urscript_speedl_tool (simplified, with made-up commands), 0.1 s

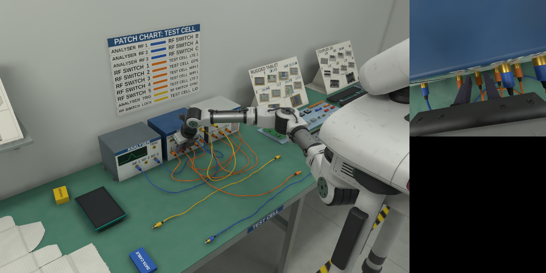R -90 812 1206, -27 90 33, 77 0 63, 28. Base. Camera 1666, 1 52 85, 100 -2 0

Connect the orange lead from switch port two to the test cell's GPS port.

speedl(in_tool([0.023, 0.000, -0.092, 0.00, 0.00, 0.00]), a=5)
rq_move(190)
set_base([0.000, 0.000, 0.00])
